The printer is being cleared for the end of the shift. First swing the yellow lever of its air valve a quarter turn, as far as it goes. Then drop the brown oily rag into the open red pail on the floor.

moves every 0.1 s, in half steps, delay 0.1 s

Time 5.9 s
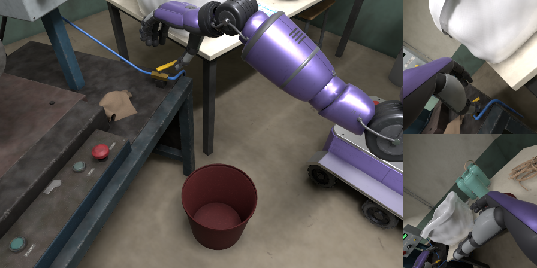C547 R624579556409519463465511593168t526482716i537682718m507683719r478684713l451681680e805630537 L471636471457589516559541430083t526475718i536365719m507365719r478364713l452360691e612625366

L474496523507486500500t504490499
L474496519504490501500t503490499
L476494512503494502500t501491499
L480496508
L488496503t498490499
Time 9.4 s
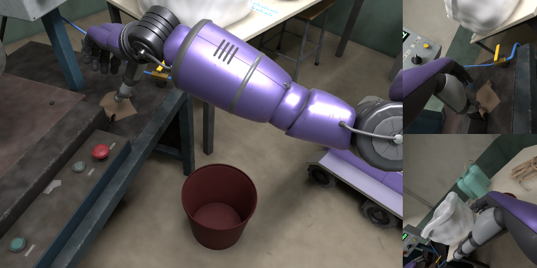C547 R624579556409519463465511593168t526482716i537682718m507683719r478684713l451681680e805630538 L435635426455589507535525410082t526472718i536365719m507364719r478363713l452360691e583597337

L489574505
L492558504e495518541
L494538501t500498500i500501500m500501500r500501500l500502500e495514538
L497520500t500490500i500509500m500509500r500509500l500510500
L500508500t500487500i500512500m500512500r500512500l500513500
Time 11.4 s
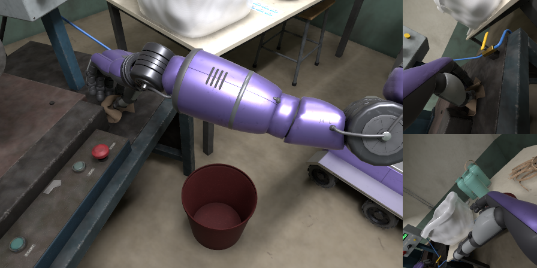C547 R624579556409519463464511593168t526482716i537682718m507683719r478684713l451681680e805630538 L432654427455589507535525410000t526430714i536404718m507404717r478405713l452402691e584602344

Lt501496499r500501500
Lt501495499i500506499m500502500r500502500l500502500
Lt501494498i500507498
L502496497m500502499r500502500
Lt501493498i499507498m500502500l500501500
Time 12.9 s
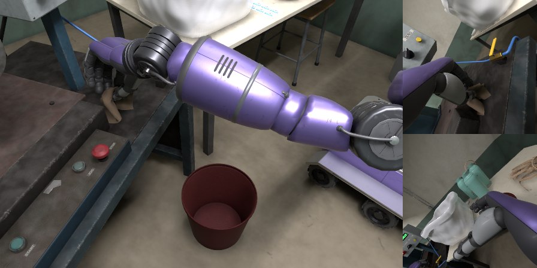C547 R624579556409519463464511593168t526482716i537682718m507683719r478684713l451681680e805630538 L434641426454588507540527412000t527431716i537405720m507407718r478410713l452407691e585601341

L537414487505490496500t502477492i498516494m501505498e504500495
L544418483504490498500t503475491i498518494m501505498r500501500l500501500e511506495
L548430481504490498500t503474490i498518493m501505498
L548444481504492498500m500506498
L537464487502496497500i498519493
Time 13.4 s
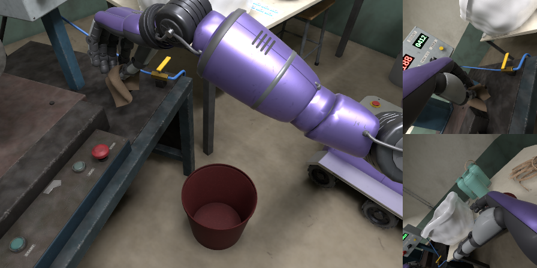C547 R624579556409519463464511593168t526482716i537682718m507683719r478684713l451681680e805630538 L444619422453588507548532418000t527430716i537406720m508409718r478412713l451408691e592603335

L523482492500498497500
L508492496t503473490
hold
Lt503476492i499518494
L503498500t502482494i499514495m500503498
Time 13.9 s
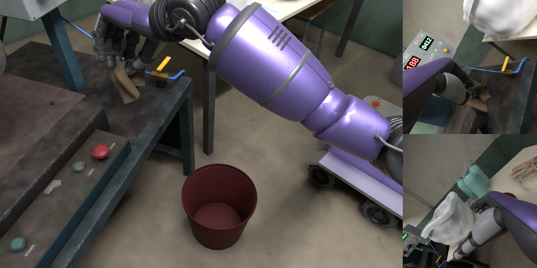C547 R624579556409519463464511593168t526482716i537682718m507683719r478684713l451681680e805630538 L449616421453588506550532419000t526431717i537406720m507410718r478412713l452409691e595604332

Lt501489496i499511496m500502499
Lt501488496
hold
hold
hold
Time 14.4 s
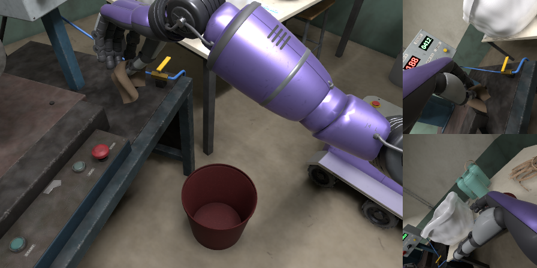C547 R624579556409519463464511593168t526482716i537682718m507683719r478684713l451681680e805630538 L449616421454588506550532419000t526432717i537406720m507410718r478412713l452409691e595603332

hold
hold
L511498495
L524500490
L544502483501498498500
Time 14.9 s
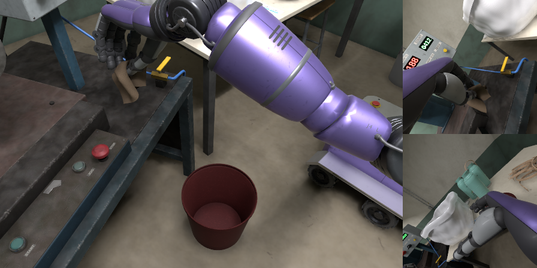C547 R624579556409519463464511593168t526482716i537682718m507683719r478684713l451681680e805630538 L450616420454588506550532419000t526432717i537406720m507410718r478412713l452408691e595603332

L560504474501496498500t502486496i499512496
L582506468t502483495i499513496m501503499e558524488
L597508461500496497500t502480494i499515495m501504499e570526484
L604514459t502477492i498517494m501505498e576522480
L602522460499496494500t503473490i498519493m500506497e577518482
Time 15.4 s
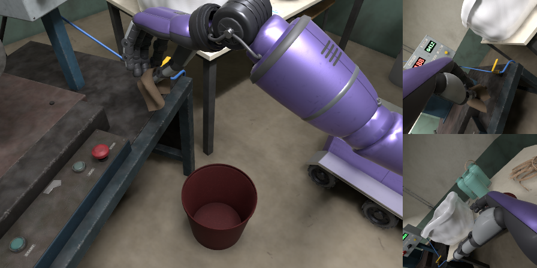C547 R624579556409519463464511593168t526482716i537682718m507683719r478684713l451681680e805630538 L470617412452588506552534422000t526431717i537407721m507410719r478412713l452409691e614610326

L598536462499496492500t503470489i498520492m500507497e579516486
L596548463499496492500e581514490
L586564466499496492500e584512496
L575576470500496493500i498521492m501507497e581512504
L562590476500496493500e571512511
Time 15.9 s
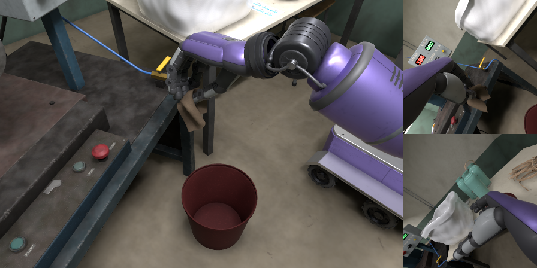C547 R624579555409519463464511593168t526482716i537682718m507683719r478684713l451681680e805630538 L495629403454589505556534424000t526431717i537406721m507410719r478412713l452409691e645615322

L550602479497496493500e562512517
L536606484499496494500e547512524
L530608489499498494500e536514526
L523610492501498496500
L517610493501496498500
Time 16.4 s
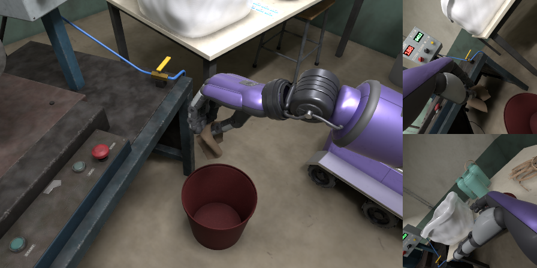C547 R624579556409519463464511593168t526482716i537682718m507683719r478684713l451681680e805630538 L506657399456590503560532426000t527431717i538407721m507411719r478412713l452409691e666617325

L516608492501496498500e510504510
L519610494500496497500e497496493
L517608493501496498500e497502500
L519610491501496498500
L517608493501496498500
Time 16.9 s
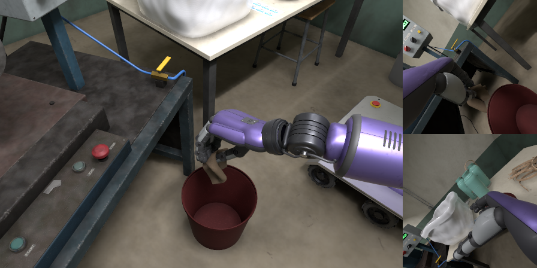C547 R624579556409519463465511593168t526482716i537682718m507683719r478684713l451681680e805630538 L510687397458591503563531429000t527431717i538407721m507411719r478412713l452409691e671616325

L515608493500496500500
L515608493500496500500
L516604494501496498500e477512518
L515590493e474510516
L512572494500498500500e473510513
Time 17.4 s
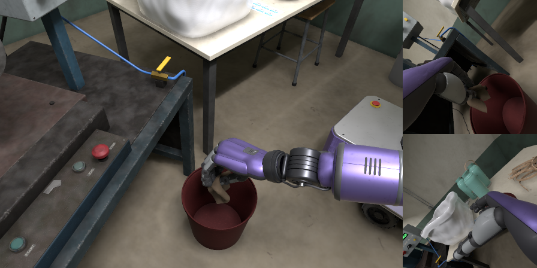C547 R624579556409519463464511593168t526482716i537682718m507683719r478684713l451681680e805630538 L515716395459591502566531432000t527431717i538407721m507411719r478412713l452409691e670617325

L506548495
L505530496
L501510498500500497500
hold
Lt503473490i497519493
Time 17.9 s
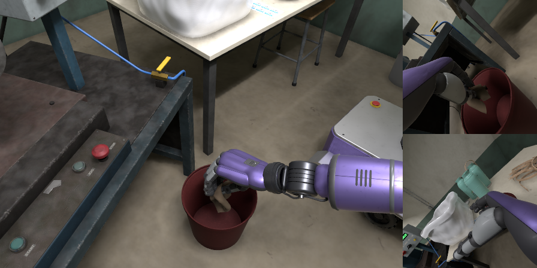C547 R624579556409519463464511593168t526482716i537682718m507683719r478684713l451681680e805630538 L516726395459591502567531433000t527431717i538407721m507411719r478412713l452409691e665616324

Lt502479493i498516494m500505498
Lt501485496i498513496m500503499
Lt501486496
L498500499
L497500500t501484495m500504498
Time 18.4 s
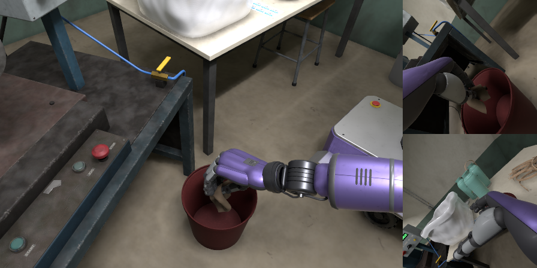C547 R624579556409519463464511593168t526482716i537682718m507683719r478684713l451681680e805630538 L516726395460591501567531433000t526432718i537407721m507411719r478412713l452409691e666616324

hold
hold
hold
hold
hold
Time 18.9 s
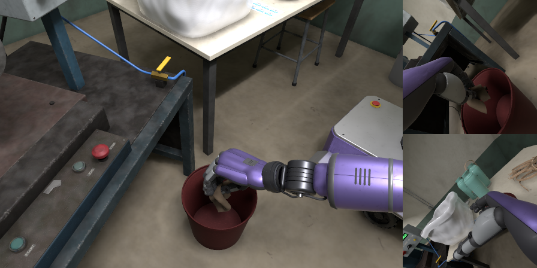C547 R624579556409519463464511593168t526482716i537682718m507683719r478684713l451681680e805630538 L516726395460591501567531433000t526432718i537407721m507411719r478412713l452409691e665617325

hold
hold
L501496498t502486496i499512496m500502499r500499500l500499500
L501492498t501500499i500497500m500489501r499487501l498487502
L501490498t500524501i500478502m500475502r499473501l497470503
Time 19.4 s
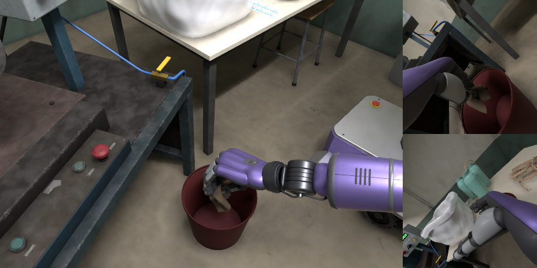C547 R624579556409519463464511593168t526482716i537682718m507683719r478684713l451681680e805630538 L516726395460591501567531433000t526432718i537407721m507411719r478411713l451408691e665617325

L498488499t500538500i500464500m500458501r500455501l499459500
L500486497t500534500r501468499l502469498
L501484498t500490499i500505497m500509498r501510498l503510498
L504482498t500486499i500510498m500514499r500515499l502514499
L505476496t500496499i500500498m501503499r500503499l501502499
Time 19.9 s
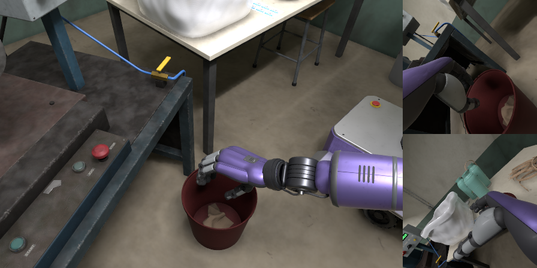C547 R624579556409519463464511593168t526482716i537682718m507683719r478684713l451681680e805630538 L516722395460591501567531432047t526456718i537383721m506382720r478381713l451378692e667617325

L508458496t500517500i500482500m500482500r500485500l501483499
L513438495t500524500i500476500m500482500r501484500l500476500e535508523
L516420492t500525500i500475500m500480500r501481501l501480500e542506520
L519410491t500526499i500475499m500478500r500479501l501481500e527490493
L519406491t500526500i500475500m500475501r500475501l501482497e513476468
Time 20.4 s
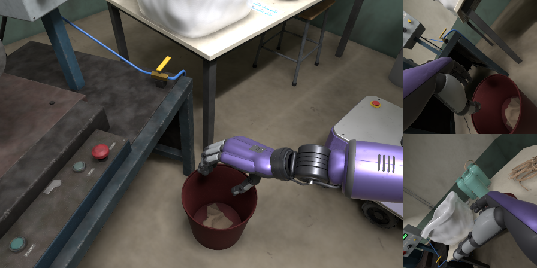C547 R624579556409519463464511593168t526482716i537682718m507683719r478684713l451681680e805630537 L519707394459591501567531432096t526480718i537355720m507361720r479362714l452354691e676616326

L519406491t500526500i500481500m500472500r500472500l500481494e505472459
L516416492t501520500i500477499m500470499r500473498l499481492e500476463
L513430495t501513499i500483499m500478499r500480498l498481491e498484476
L510452497t500509498r499486499e497494490
L507470497i500497500l499494497e494502501
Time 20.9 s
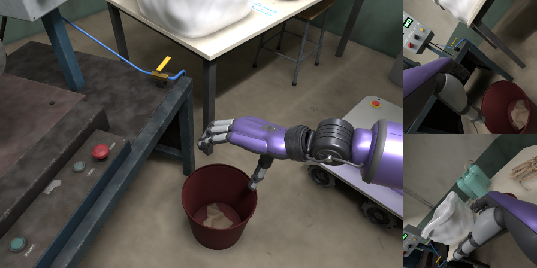C547 R624579556409519463464511593168t526482716i537682718m507683719r478684713l451681680e805630537 L524685392459591501567531433168t527514717i537318718m507318719r479321713l451322681e682608315

L502486497t500504499i500499500r500497500e493508507
Ll500501501e490510510
Ll500500501
Ll501500500
Ll500499499
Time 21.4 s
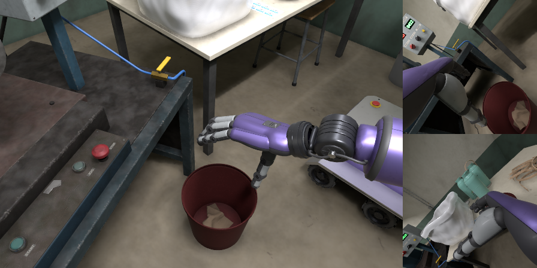C547 R624579556409519463464511593168t526482716i537682718m507683719r478684713l451681680e805630537 L524683392459591501567531433168t526519716i537319719m507317719r478316713l451322682e682606314

Ll499496498
hold
hold
hold
hold
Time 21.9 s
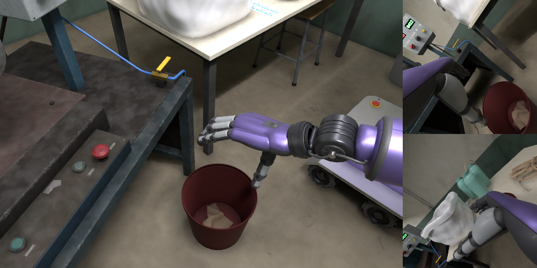C547 R624579556409519463464511593168t526482716i537682718m507683719r478684713l451681680e805630537 L524683392459591501567531433168t526519716i537319719m507317719r478316713l451319680e682606314

hold
hold
hold
hold
hold
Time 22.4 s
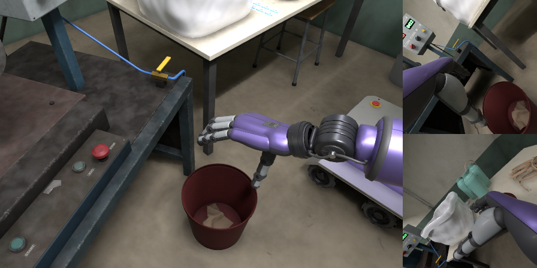C547 R624579556409519463464511593168t526482716i537682718m507683719r478684713l451681680e805630537 L524683392459591501567531433168t526519716i537319719m507317719r478316713l451319680e682606314

hold
hold
hold
hold
hold
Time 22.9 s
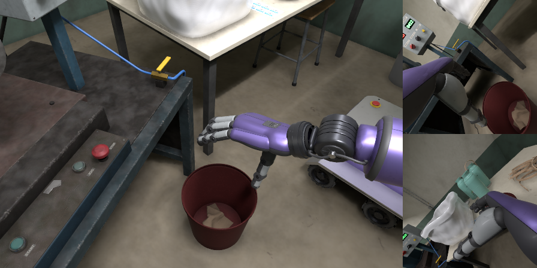C547 R624579556409519463464511593168t526482716i537682718m507683719r478684713l451681680e805630537 L524683392459591501567531433168t526519716i537319719m507317719r478316713l451319680e682606314

hold
hold
hold
hold
hold
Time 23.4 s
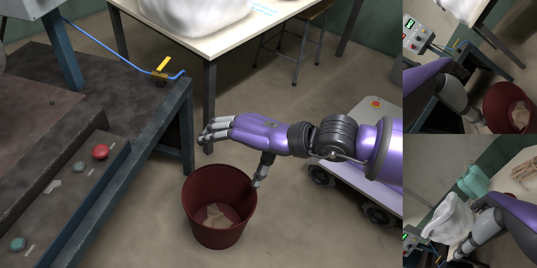C547 R624579556409519463464511593168t526482716i537682718m507683719r478684713l451681680e805630537 L524683392459591501567531433168t526519716i537319719m507317719r478316713l451319680e682606314

hold
hold
hold
hold
hold
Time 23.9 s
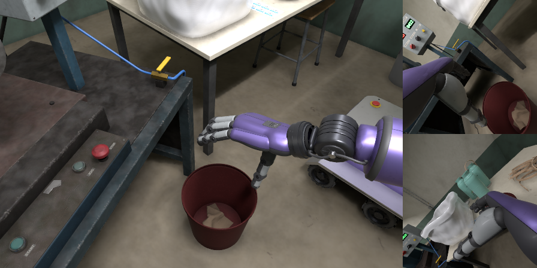C547 R624579556409519463464511593168t526482716i537682718m507683719r478684713l451681680e805630537 L524683392459591501567531433168t526519716i537319719m507317719r478316713l451319680e682606314

hold
hold
hold
hold
hold
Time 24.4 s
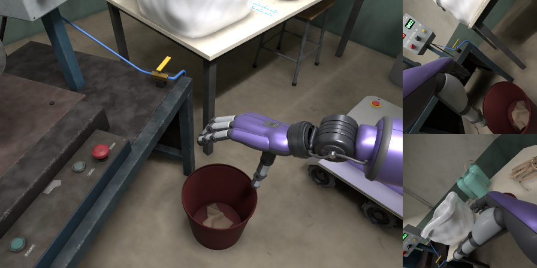C547 R624579556409519463464511593168t526482716i537682718m507683719r478684713l451681680e805630537 L524683392459591501567531433168t526519716i537319719m507317719r478316713l451319680e682606314

hold
hold
hold
hold
hold
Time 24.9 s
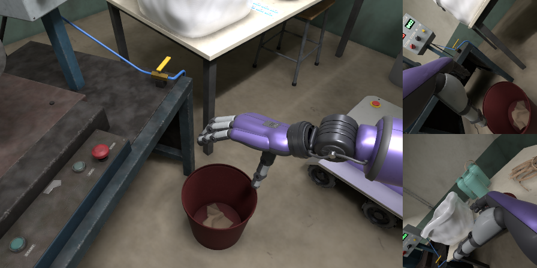C547 R624579556409519463464511593168t526482716i537682718m507683719r478684713l451681680e805630537 L524683392459591501567531433168t526519716i537319719m507317719r478316713l451319680e682606314

done
